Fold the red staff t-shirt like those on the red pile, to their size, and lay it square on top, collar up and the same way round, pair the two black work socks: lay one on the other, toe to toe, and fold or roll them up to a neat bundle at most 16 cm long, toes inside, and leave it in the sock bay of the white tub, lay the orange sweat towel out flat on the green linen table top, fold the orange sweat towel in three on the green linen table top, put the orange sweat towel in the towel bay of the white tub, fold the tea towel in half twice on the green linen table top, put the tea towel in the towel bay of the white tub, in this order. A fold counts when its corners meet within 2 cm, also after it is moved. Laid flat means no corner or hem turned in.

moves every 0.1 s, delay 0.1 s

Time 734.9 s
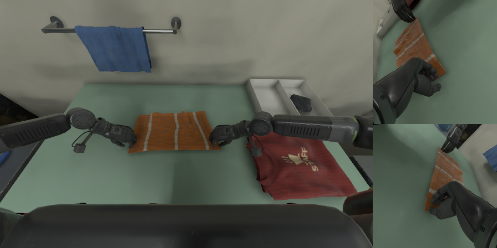C557 R534642314495600501401495514012t515531625i521558625m504558625r487559622l473561609e622562280 L424642313485599499401485493016t515469624i521438625m504438625r487437621l472434610e362560261 E500554

R495481517t500503499e495491509 L499481515
R494489522500501500500t500505499 L500489521
R492496528 L501496525i500499500e507499520
R490499532500501500500 L501500529e509500524
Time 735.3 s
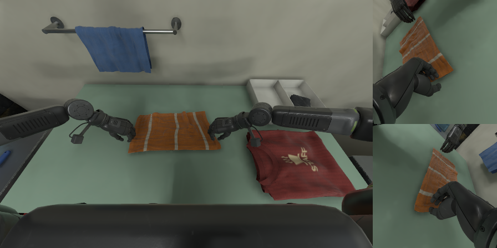C557 R532637322495600501401495515010t515533625i521559625m504558625r487559622l473561609e620559283 L424637319485599499401485493016t515469624i521438625m504438625r487437621l472434610e363559263 E500554

R489500536500501500500 L501499532e510499525
R488500538500501500500 L502499534
R487500542 L503499537
R486501544500501500500e474508525 L503500540
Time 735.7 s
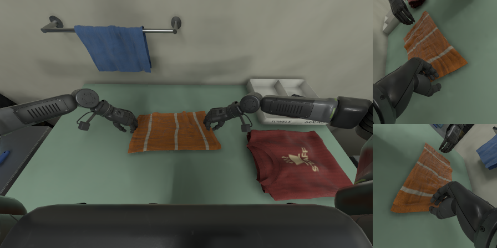C557 R528636333495600501401495516009t515535624i521559625m504558625r487559622l473561609e614560291 L424636330485599499401485493016t515469624i521437625m504438625r487437621l472434610e367559272 E500554

R485501547e471507526 L504500542
R485501547501502500500e469508525 L504500542
R487501540e472509521 L504500536
R491500528e479508514 L503499526
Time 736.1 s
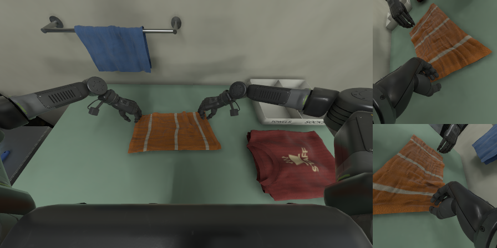C557 R521637353495600501402495518009t515535624i521559625m504558625r487559622l473561609e603564300 L426637348485599499401485493016t515469624i521437625m504438625r487437621l472434610e374561284 E500554

R495503515e487506508 L502503513
R498508506e492507504 L501508505
R500513501e495508502 L500512500
R500513499 L501512499
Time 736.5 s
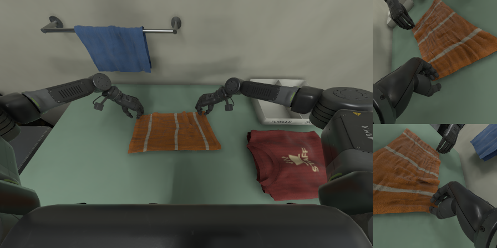C557 R519639359495600501402495518009t515535624i521559625m504558625r487559622l473561609e597566304 L426639353485599499401485493016t515469624i521437625m504438625r487437621l472434610e379562289 E500554

R500510499 L501510499
R501507499 L501507499
L500504499
R503503499t500501500
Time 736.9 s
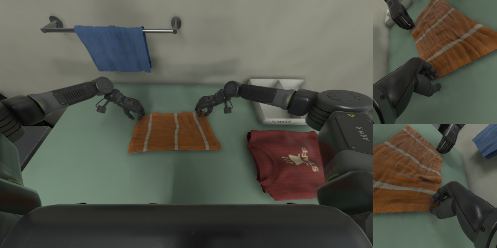C557 R519643359495600502402495518009t515535624i521559625m504558625r487559622l473561609e596569305 L426643353485599499401485493016t515469624i521438625m504438625r487437621l472434610e379564290 E500554

R505503499m500501500 Lm500499500
R509503498 L499502500
R512502498
R514502497t499496501i499499500 Lm500498501
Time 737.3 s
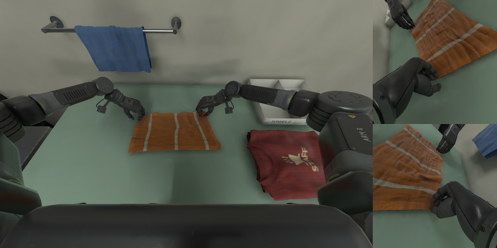C557 R521643360495600502402494518006t516539624i521559625m504559625r487559622l473561609e597569304 L426643354485599499401485493016t515469624i521438625m504438625r487437621l472434610e380565290 E500554

R515502497 L498501500
R515502497t499495501m500499500
R515502497t499494501
R515502497 L498502500
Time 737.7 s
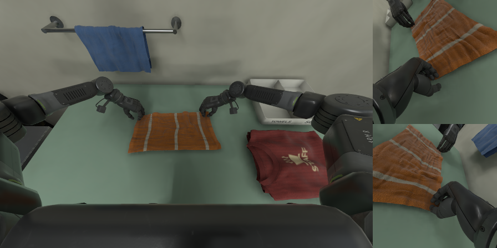C557 R525643359494600502402494518006t515538624i520559626m504559625r487559622l473561609e599570302 L426643354485599499401485494016t515469624i521437625m504438625r487437621l472434610e380565290 E500554

R515502497t499494501i500498499
R515502497 L498502500
R515502498t500494501
R514502498i501500500m500499500e506498495 L497501501
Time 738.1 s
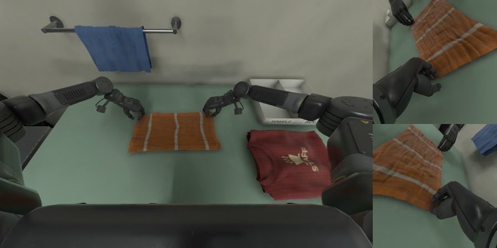C557 R530643358494600502402494518007t515536624i520557625m504559625r487559622l473561609e602570300 L426643354485599499401485494016t515469624i521437625m504437625r487437621l472434610e380565291 E500554

R512502498t500496501i501501500r500499500l500498500e505499496
R510502498t501503500i500499500r500495500l500495500e504499497
Rt501508498i500497499m500498499e502499499 L499502499
R504502498t501508498i500496499m500497499
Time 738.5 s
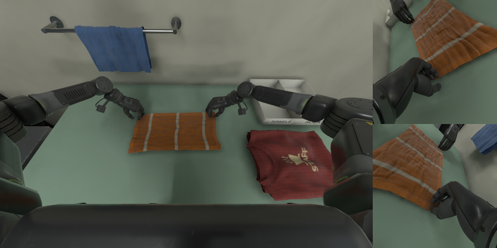C557 R534643358494600502402494518005t515538623i521557625m504559625r487556622l472558610e604570298 L425643354485599499401485493016t515469624i521437625m504437625r487437621l472434610e380565291 E500554

Rt500505498r500498500l500498500
Rt500501500i500498500 Lm500498501
Rt500499501i500499500m500499500 Li500499501
R501500499t500497501i499500500r500499500 L499501499
R500496499t500497501l500499500 L499497498
R498490499t500496501r500499500 L499492495
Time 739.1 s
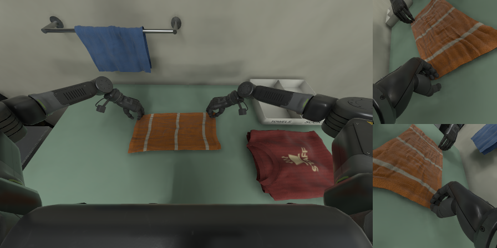C557 R534643358495600502402494518000t515542623i521556625m504557625r487553622l472555610e604569298 L425643354485599499401485493016t515469624i521438626m504437625r487437621l472434610e380565291 E500554

R493480499 L500483491
R486473498500499500500 L501476486t500501500i500499500m500499500r500499500l501499500
R479474498500497500500t500498501i501502501m500501501r500502500l500502500 L504477480500500498500i500499499m500500499
R473480499500495499500t500496501i501503501m500503501r500506500l500505500 L505484474500500496500t500502500i500498499m500499499r500498500l500498500
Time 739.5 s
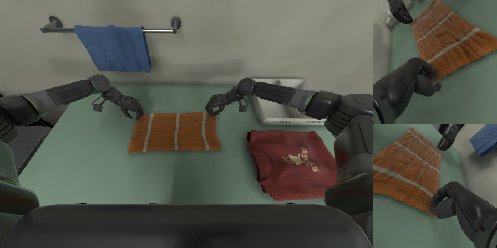C557 R532638358495600502402495518003t515538624i520556625m504556625r487552622l472554610e605566298 L425638351485599499401485493018t515469624i521437626m504436626r487436621l472434610e377562287 E500554

R467486500500494499500t500493500i500507500m500507500r501507499l501508500 L509490468500500494500t500502500r500498500e484494478
R464490500500494499500t500497500i500502500m500503500r500506500l500506500 L511493463500500494500t500503500i500498500m500498500r500497500l500498500
R462493500500494499500t500494500i500506500m500506500r500509500l500509500e472495519 L515494460500500494500i500498500m500498500
R461494499500494499500t500497500i500503500m500502500r500505500l500505500 L518495458500500495500t500503500i500497500m500498500r500498500l500497500
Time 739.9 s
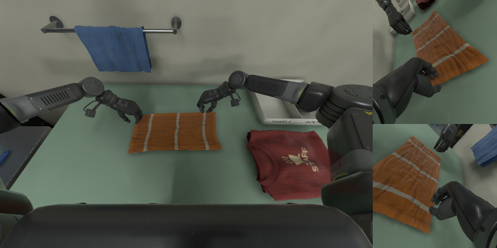C557 R520632358496600501401496511014t515533624i521561625m504561625r488559621l473561610e598564304 L429633340491600500401491493022t515472624i521435625m504434625r487434621l472432610e371560279 E500554

R459497499500495499500t500494500i500506500m500506500r500507500l500507500 L521495459500500495500m500498500r500498500
R460500499t500498500i500502500m500502500r500502500l500502500 L522496462500500494500t500502500i500498500m500498500r500498500l500497500
R459501500t500496500i500504500m500504500r500505500l500504500 L524497467500500494500t500502500i500498500m500498500r500498500
R458502500i500502500r500502500e466500514 L525498472500500494500t500503500i500498500m500497500r500498500l500498500
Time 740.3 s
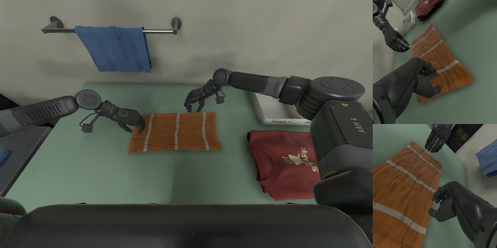C557 R505631358497600501400497504024t515528624i521566625m504566625r488567621l473569610e587563311 L436632325498600500400498493027t515474624i521432625m504432625r487431621l472429610e366560270 E500554

R456504500t500496500i500504500m500504500r500504500l500504500e462500514 L527500479i500498500r500498500
R455506500m500502500 L529503484t500503500i500498500m500498500r500498500l500498500
R454507500t500497500i500503500m500503500r500503500l500503500 L533506487r500498500
R454509500t500497500i500502500r500502500 L535509489i500498500m500498500r500498500l500498500e510504521
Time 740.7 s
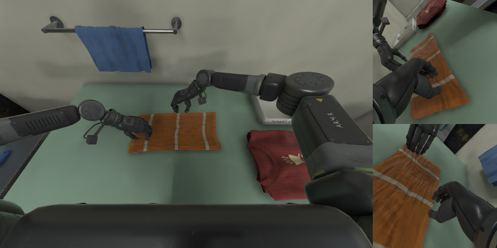C557 R488633358498600500400498504031t515524624i521570625m504570625r488570621l473572610e573564316 L446632317503600500400503493033t515477624i521429625m504429625r487429622l472427610e366561269 E500554

R455510500i500502500m500502500r500502500l500502500 L536511491e513504525
R458510499t500498500m500502500 L534512493t500501500
R469508499i500501500m500501500r500501500 L526509496
R480506499 L518507497
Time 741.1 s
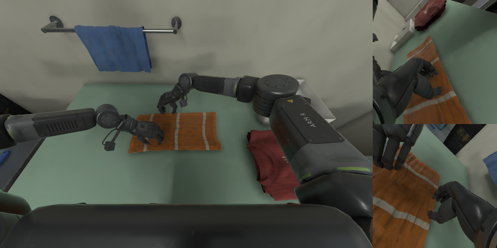C557 R470637358497600500400497504036t515521624i521572625m504573625r488573622l473575610e557567317 L459636313503600500400503493036t515479624i521427625m504427625r487427622l472425610e371562278 E500554

R491508500 L509508498
R497511499 L504511499
R501513499 L501512499
R501510499 L501511500
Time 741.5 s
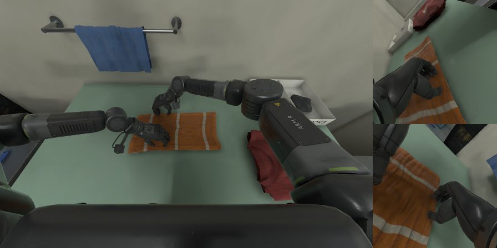C557 R465640359497600501400497504037t515521624i521573625m504573625r488573622l473575610e551571317 L464640313503600500400503493037t514479624i521427625m504427625r487427622l472425610e374565282 E500554

R501507499 L501508499
R501505499t500502500i500498500m500498500r500498500l500499500e497501500 L501505500t501498500i500502500m500502500r500502500l500501500
R502503499t501507499i500497499r500494500l500495500 L501503499t501493499i500503500m500501500r500505500l500505500
R503503499t501515497i500493499m500496499 L502503499500500499500t501485497i500506499m500503499r500505500
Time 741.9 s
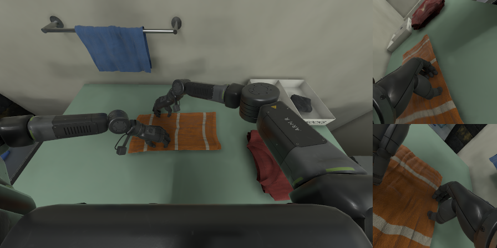C557 R464643359497600501400497504037t515520624i521573625m504573625r488573622l473575610e550573317 L464643313503600500400503493037t515479624i521427625m504427625r487427622l472425610e374566282 E500554

R504503499t502525494i500488498m500494498l500496500 L503503499t502475493i500511497m500506498
R504502499t503527492i499486497m500492498r500498500l500497500 L504502500t503471491i499514496m500508498r500502500l500502500
R505501499t502520493i499488497m500492498r500497500l500496500 L504501499i499512497m500507499r500503500l500503500
R505501499t501511496i500490497m500493499r500495500l500495500 L503500499500500499500i500509498m500506499r500504500l500504500
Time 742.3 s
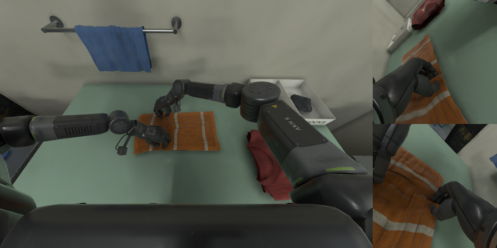C557 R465644359497600501400497504007t516543619i521562624m504566624r488567621l472569610e550572317 L465644313504600500400504493008t517458619i521437623m504433623r487432622l472430610e375567283 E500554

R505501499500500501500t501507498i500491498r500495500l500495500 L503500499t501490496i500509498m500505499r500504500l500504499
R505501499i500490498m500495500r500495500l500496500 L503500499t501489496i500510498m500505499r500504500l500504499
R506501499r500496500l500496500 L504500499t501488495m500505499r500503500l500503500
R506501499t501509497i499489497m501494499r500497500 L504500499500500499500t501487495i499511497m501505499r500503500l500503500
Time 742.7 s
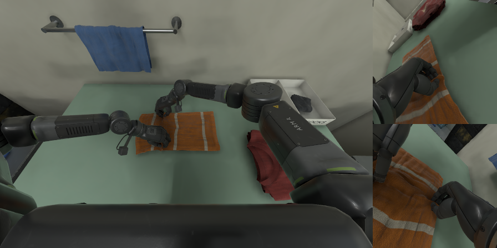C557 R466644359496600501400496504001t517545619i521561624m504562624r488561622l472563610e552573317 L466644313505600500400505493003t517456619i521439623m504437623r487437622l472435609e375567283 E500554

R506501499500500500500i499489496r500497500l500497500 Lt501486494i499512496m501506499r500503500l500503500
R506501499t501512495i500487496m500494498 L503501499500500499500t501485494
R506501499500500501500t501514494i500486495m500493498r500498500l500498500 L503501500500500499500r500502500
Ri500485495 L504501500500500498500t501484493i500513496m500505498l500501500
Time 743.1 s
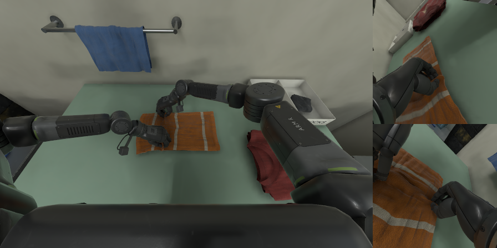C557 R467643359495600501400495504001t517545620i521561625m504561625r488558622l472560610e554573317 L467644313507600500400507493002t517456620i520439624m504439624r487441622l472439609e375568283 E500554

R505502498500500501500t501515493m501492497r500498500l500498500 Lm500506498r500501500l500502500
R505502498i499484495 L503501499500500499500t501484493r500501500
Rt501516493i499484494m500491497 L502501499500500499500t501483493i499514495r500501500
Rr500499500 Lm500506498r500501500
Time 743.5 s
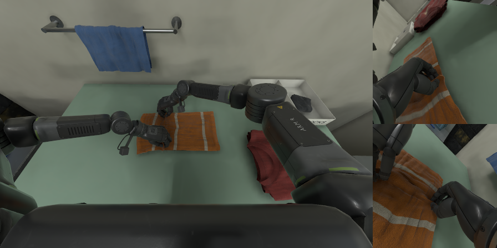C557 R468643359494600501400494504000t517545620i522561625m504561625r488556622l472557610e555573316 L468644313509600500401509494002t517456620i521439625m504440624r487442622l472441609e375568283 E500554

R503502499t501517492i499483494r500499500l500499500 Lr500501500
Rm501491496 L501501499t501483492i500515495r500501500l500501500
Rr500499500l500499500
Rm501490496 Lm501507498r500501500
Lt501482492i500516495
Rl500499500 Lm500507497
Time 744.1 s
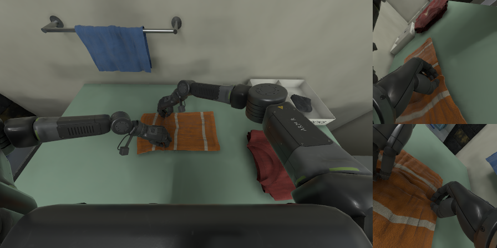C557 R468643359493600501400493504000t518545621i522561626m504560625r488554622l472556610e555573316 L468644313510600501401510493002t517456621i521439625m504440625r487444622l472442609e375568283 E500554

Rt501518491i498482493r500499500 Lt501481491i499516494m500507497r500501500l501501500
Li499517494m500508497l501502500
Lt501480491r500501500
Ll500501500
Lr500501500
hold
Lr500501500
R503501499 L501500498500500501500
R504498499 L502498498500500503500
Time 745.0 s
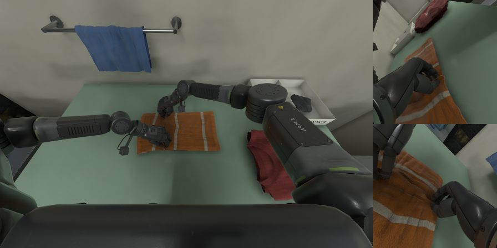C557 R468643359493600501400493504000t518545621i522561626m504560625r488553622l472555610e555573316 L468643314510600501401510493001t518456622i522439626m504441625r487446622l473444609e375568283 E500554

R506493499499500497500 L505493498500499505500l500501500e504491508
R507486500499500495500 L508486498499497507500t501479490i498518493m501509496
R509481500500500495500 L511480499499497507500
R511478500 L513479499500498505500
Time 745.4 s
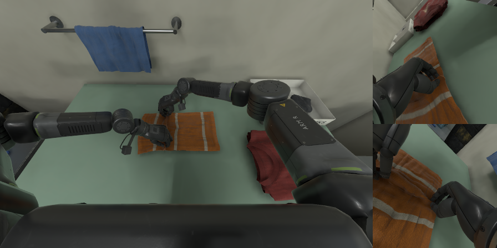C557 R470641359498600500400498504000t518545621i522560626m505560626r488553622l472555610e556571317 L470640313503600500400503491001t517456622i521439626m504441625r487446622l473445609e377566285 E500554

R515479499 L515479499
R518479500 L517479499r500501500
R519480499e517485501 L519479499
R520480500 L521481499
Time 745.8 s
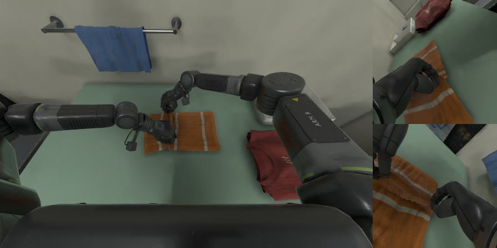C557 R476633359499600501400499504000t518545621i522560626m505560626r488553622l472555610e561565317 L475633313500600500400500490001t517456622i520439626m504441625r487446622l473445609e379563290 E500554

R521482499 L521482499
R522483499 L521483499
R521483499 L521483499e517490516
R521482499500500501500 L522483500500500501500e518489517
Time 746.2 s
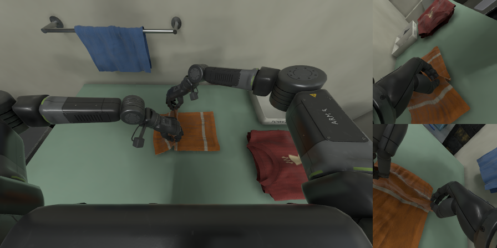C557 R483626359499600501400499504000t518545621i522560626m505560626r488553622l472555610e568560317 L482626313500600500400500490001t517456622i520439626m504441625r487447622l473445609e384561295 E500554

R522483499500500502500 L523483499500500502500
R524483500500500502500 L523482500500500503500
R524484500500500502500 L523483500500500503500
R523484500500500503500 L524484500500500503500
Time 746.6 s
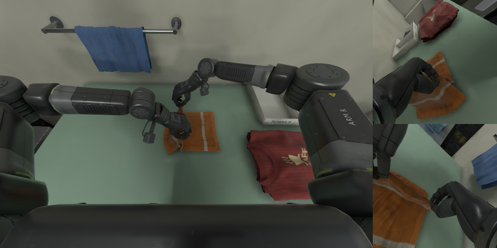C557 R492620359497600501400497504000t518545621i522560626m505560626r488553622l472555610e577558315 L491620313497600500401497490001t517456622i520439626m504441625r487447622l473445609e391557302 E500554

R523487499500500503500e520497493 L524488499499500503500
R524491499500500503500e519499493 L524491499500500503500
R524496499500500504500e522503490 L524496500500500503500
R525501499500500506500 L524500500500500505500
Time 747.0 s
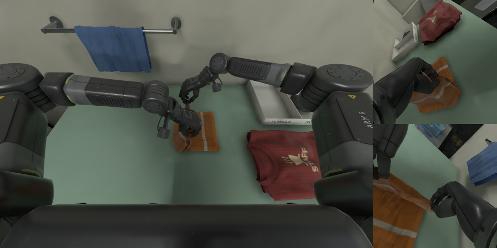C557 R499616359494600501400494504000t518545621i522560626m505560626r488553622l472555610e585556312 L499616313494600499401494490001t517457622i520439626m504441625r487447622l473445609e401554308 E500554

R525506499500500507500 L524505499499500507500
R525509500500500507500 L525508499500500508500
R525512499500500508500 L525512499500500508500
R524513499500500508500 L524513499500500507500e539499510
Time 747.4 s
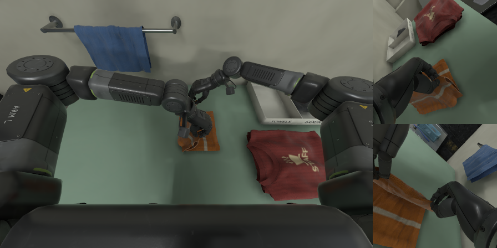C557 R509618359484599501401484504000t518545621i522561626m505560626r488553622l472555610e593561307 L509618313484599499402484491001t517457622i520439626m504441625r487447622l473445609e414553314 E500554

R523514499500500507500 L523514499499500507500
R521513499501500507500 L522513499499500507500
R521515499501500507500 L521515499500500507500
R521515499500500507500 L520515499500500507500
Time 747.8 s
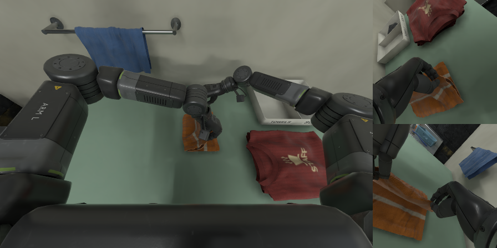C557 R518624359474597502404474504000t518545621i522561626m505560626r488553622l472555610e599569302 L517624314474597497404474491002t517457622i520439626m504441625r487447622l473445609e428554318 E500554

R520516499500500507500 L519516499500500507500
R519516499500500506500 L519516499500500506500
R517516499501500506500e505514492 L518516500500500506500
R516516500501500506500e503513494 L517516500500500506500e528518498
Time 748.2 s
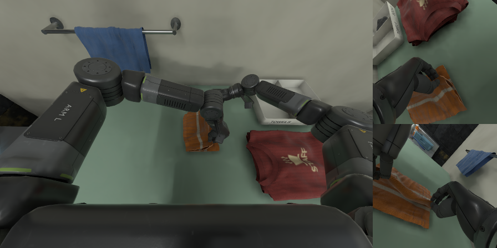C557 R525630359466594502406466504000t518546621i522561626m505560626r488553622l472555610e603576297 L524630314466594497406466491002t517457622i520439626m504441625r487447622l473445609e441557319 E500554

R513514499500500505500 L513514499500500505500e521522497
R509509500500500504500 L509509499500500503500e514519497
R504504499 L504504499e507511498
L501501499e504507498
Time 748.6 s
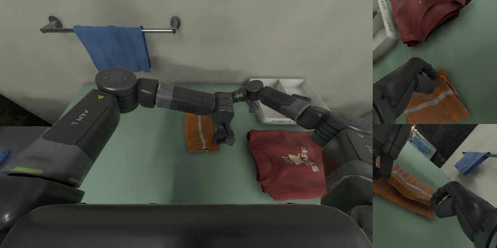C557 R530635359459591502409459504000t518546620i522561626m505560626r488553622l472555610e603580294 L529635314460591496409460491002t517457622i520440626m504442625r487447622l473445609e450563317 E500554

Le502502499
R499499499 L499499499500500500500
hold
hold
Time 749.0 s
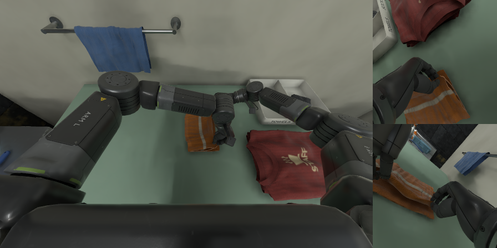C557 R530636359459591502409459504000t518546620i522561626m505560626r488553622l472555610e603580294 L530636314460591496409460491002t517457622i520440626m504442625r487447622l473445609e451564317 E500554

hold
R498498499 L498499499
L497499499
hold
hold
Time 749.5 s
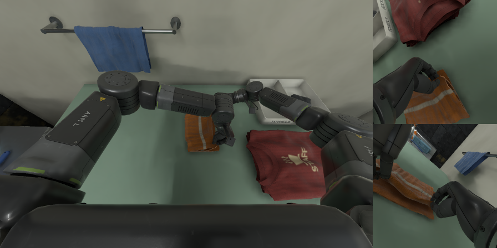C557 R530636359459591502409459504000t518546620i522561626m505560626r488553622l472555610e603580294 L529636314460591496409459491002t517457622i520440626m504442625r487447622l473445609e450564317 E500554

hold
R500499500 L501499499
R502499500500500501500 L503499499500500501500e504508498
R505499500 L505499499500500502500e508511497
R508499499500500502500 L507500499500500502500e511511497
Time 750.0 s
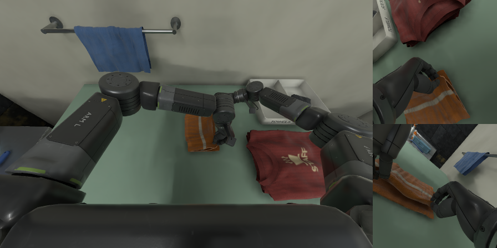C557 R531636360458591502409458504000t518546620i522561626m505560626r488553622l472555610e603581294 L530636314459591496409459491002t517457622i520440626m504442625r487447622l473445609e451565317 E500554

R509500499500500502500 L507500499500500503500e513509497
R508501499500500503500 L507501498500500503500e513510496
R506502499501500504500 L505503499500500504500e513510495
R505505499501500504500 L504506499500500504500e512510495
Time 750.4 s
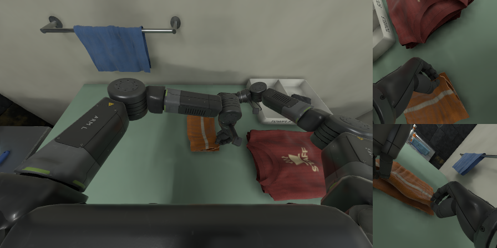C557 R534636360455589502411455504000t518546620i522561626m505560626r488553622l472555610e604582293 L533636313455589496411455491002t517458622i520440625m504442625r487447622l473445609e455569316 E500554

R503509499500500504500e495515497 L502508499500500504500e511512495
R502510499500500504500e493516497 L501509499500500503500t502477489e509513495
R501508499e494514497 L501508498500500502500e507512495
R500505499e496509498 L500505499e505510496
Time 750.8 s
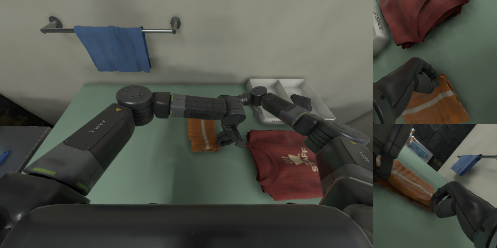C557 R535640360450587503413450504000t518546620i522561626m505560626r488553622l472555610e603586292 L534639313451587496413451492002t517458622i520440625m504442625r487447622l473445609e459574314 E500554

R499502499500500500500t501517492 L499502499500500501500e503507497
hold
L499499499
hold
